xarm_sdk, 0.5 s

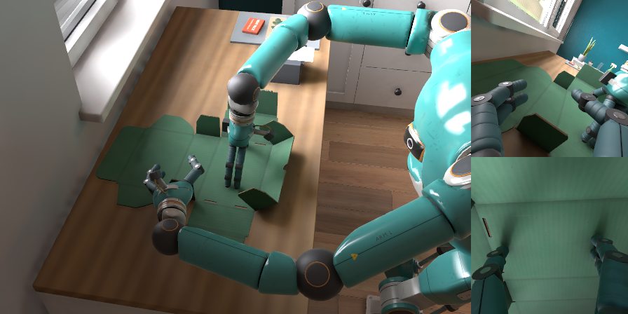R 558 -7 17, 5 0 -100, 6 100 1, 126, tips 0 -74 146, 12 73 147, -12 74 146. L 692 98 89, 22 -96 -15, -89 -26 37, 67, tips 0 42 142, 12 -42 143, -12 -41 143. Base. Camera 402 896 951, 13 -70 -71, -99 -17 -1
right.set_servo_cartesian([557.9, -6.8, 16.9, 179.6, 2.7, 176.4])
right.set_gripper_position(850)
right.move_thumb(0.0, -74.4, 145.5)
right.move_index(11.5, 72.7, 147.1)
right.move_middle(-11.5, 73.5, 146.1)
left.set_servo_cartesian([692.4, 97.9, 88.8, 112.3, -66.2, -7.8])
left.set_gripper_position(451)
left.move_thumb(0.0, 42.5, 142.3)
left.move_index(11.5, -41.9, 143.4)
left.move_middle(-11.5, -41.2, 143.1)
base.move(0.0, 0.0, 0.0)

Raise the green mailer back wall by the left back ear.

right.set_servo_cartesian([557.1, -7.1, 0.2, 181.3, 2.7, 176.5])
right.set_gripper_position(778)
right.move_thumb(0.0, -69.2, 147.6)
right.move_index(11.5, 69.7, 148.1)
right.move_middle(-11.5, 73.4, 146.1)
left.set_servo_cartesian([696.4, 97.1, 60.5, 112.3, -66.1, -8.0])
left.set_gripper_position(453)
left.move_thumb(0.0, 41.9, 142.2)
left.move_index(11.5, -42.0, 143.4)
left.move_middle(-11.5, -41.1, 143.2)
base.move(-0.1, -0.1, 0.0)
